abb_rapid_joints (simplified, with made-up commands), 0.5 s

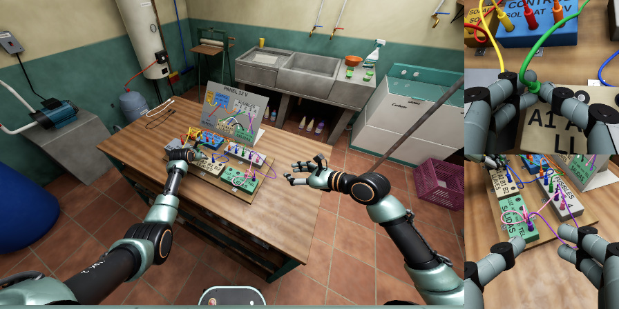R joints -8 42 126 59 -55 72, 498 -222 242, 63 52 -57, 64 -77 0, 32, tips 0 -25 146, 12 24 147, -12 24 147. L joints 29 -4 62 4 -43 57, 737 171 91, 73 -12 -67, -40 -87 -28, 1, tips 0 6 143, 12 -13 147, -12 -11 147. Torso joints 837. Base. Head 0 48. Camera 126 -2 748, 67 0 -74, 0 -100 0
T_ROB_R: MoveAbsJ [-8.3,41.6,126.2,59.1,-55.4,72.3], v10, fine, tool0;
T_ROB_R: g_MoveTo 32.1;
T_ROB_R: Set_thumb [0.0,-25.2,145.6];
T_ROB_R: Set_index [11.5,23.9,146.5];
T_ROB_R: Set_middle [-11.5,24.1,146.6];
T_ROB_L: MoveAbsJ [29.1,-4.2,61.6,4.4,-43.3,57.2], v10, fine, tool0;
T_ROB_L: g_MoveTo 0.9;
T_ROB_L: Set_thumb [0.0,6.0,143.3];
T_ROB_L: Set_index [11.5,-13.0,146.8];
T_ROB_L: Set_middle [-11.5,-11.0,146.5];
Set_torso [837.2];
Set_base [0.0,0.0,0.0];
Set_head [0.0,47.9];

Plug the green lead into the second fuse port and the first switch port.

T_ROB_R: MoveAbsJ [-8.2,41.8,126.3,59.1,-55.5,72.5], v10, fine, tool0;
T_ROB_R: g_MoveTo 32.2;
T_ROB_R: Set_thumb [0.0,-24.7,145.5];
T_ROB_R: Set_index [11.5,23.6,146.4];
T_ROB_R: Set_middle [-11.5,24.2,146.6];
T_ROB_L: MoveAbsJ [29.1,-4.3,61.8,4.2,-43.5,57.3], v10, fine, tool0;
T_ROB_L: g_MoveTo 0.0;
T_ROB_L: Set_thumb [0.0,-7.9,136.3];
T_ROB_L: Set_index [11.5,4.0,139.8];
T_ROB_L: Set_middle [-11.5,3.7,140.5];
Set_torso [836.2];
Set_base [0.1,0.1,0.0];
